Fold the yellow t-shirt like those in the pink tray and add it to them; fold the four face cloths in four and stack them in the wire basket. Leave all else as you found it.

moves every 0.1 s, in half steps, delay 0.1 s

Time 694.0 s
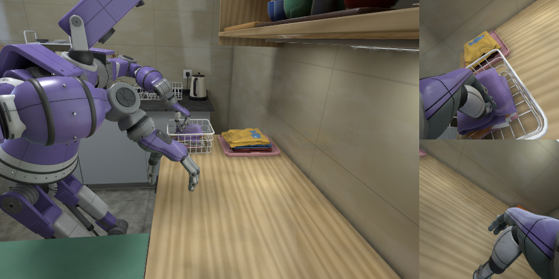C523 R480582378500600500600500500083t515498624i521595625m504596626r488596622e401531325 L469606535490599497404489476000t513452622i521454624m503454624r487453621e393538577

L500474500
L500478500
L500488500
hold
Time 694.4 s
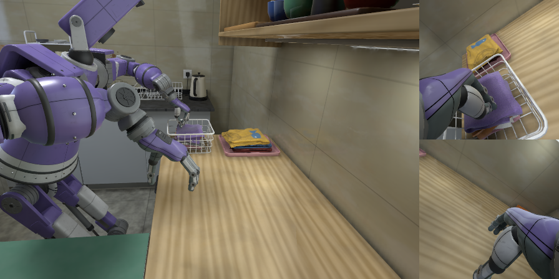C523 R480582378500600500600500500083t515498624i521595625m504596626r488596622e401531325 L469601535490599498403490476000t513452622i521454624m503454624r487453621e392537577

Lt503495499i499502499m501499500r500496500
hold
Lt502506503i500497501m501496501
L504498500501500498500t501508502i500497501m500495501r500496501
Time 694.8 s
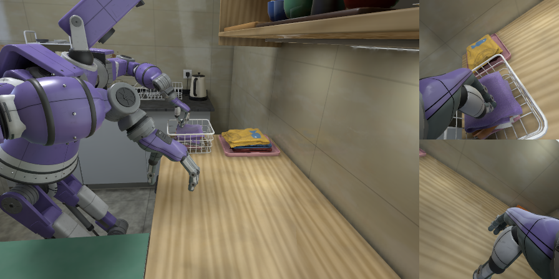C523 R480582378500600500600500500083t515498624i521595625m504596626r488596622e401531325 L469601535490599497403489476000t513453623i522449626m503452625r487450621e392537577

L512494500t501515501i501487502m499490501r500490501
L522492501500502496500t500520501i501485501m499485502r500488500
L532490499500502496500t500517500i500490499m500483500r500485500
L537490500500502496500i499489499r500490500
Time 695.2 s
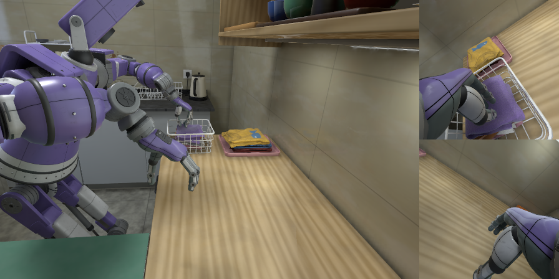C523 R480582378500600500600500500083t515498624i521595625m504596626r488596622e401531325 L472600535492600498403492477017t514469624i522437628m503439626r487439622e393537577

L538492501501502494500t501504500i499494498m501494499r500494500
L538496501501502494500
L539500499503502495500i500501499m501501500
L540504501503502495500t500499500
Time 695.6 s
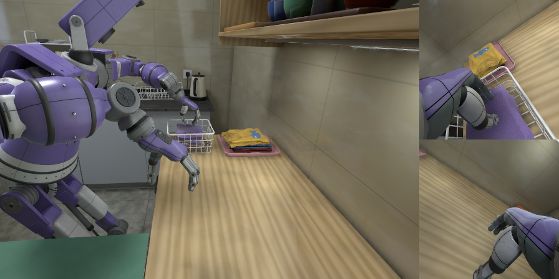C523 R480582378500600500600500500083t515498624i521595625m504596626r488596622e401531325 L480598535495600499403495478031t515476624i521431625m504430625r487431622e399537577

L540508501501502494500
L533508502
L522506501500500496500
L513504500
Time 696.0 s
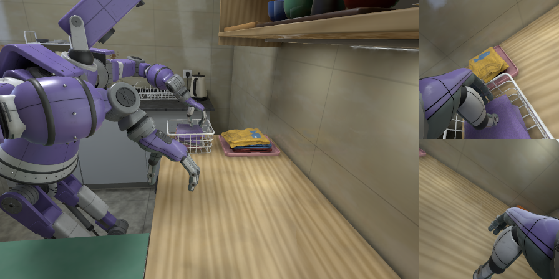C523 R480582378500600500600500500083t515498624i521595625m504596626r488596622e401531325 L488600535499600500402499479029t515475624i521432626m504431625r487431622e405538576

hold
hold
hold
L498506499501500498500
L498510499
